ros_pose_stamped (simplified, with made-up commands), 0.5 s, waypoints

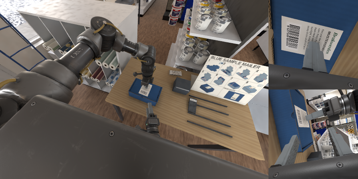R 341 -2 143, 93 34 -13, 14 -1 99, 60. L 521 53 98, -1 -8 -100, 99 -11 0, 0. Base. Camera 117 22 689, 50 17 -85, 31 -95 0
right_pose: {position: {x: 0.3410, y: -0.0019, z: 0.1434}, orientation: {x: 0.450, y: 0.602, z: 0.551, w: 0.363}}
right_gripper: {position: 0.0600}
left_pose: {position: {x: 0.5206, y: 0.0532, z: 0.0980}, orientation: {x: 0.746, y: 0.665, z: -0.033, w: 0.027}}
left_gripper: {position: 0.0000}
base: {forward: 0.0000, left: 0.0000, turn_left: 0.000}

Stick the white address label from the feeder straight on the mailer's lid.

right_pose: {position: {x: 0.3403, y: -0.0019, z: 0.1437}, orientation: {x: 0.449, y: 0.601, z: 0.552, w: 0.364}}
left_pose: {position: {x: 0.4986, y: 0.0560, z: 0.0837}, orientation: {x: 0.746, y: 0.665, z: -0.033, w: 0.026}}
base: {forward: -0.0001, left: 0.0000, turn_left: 0.000}
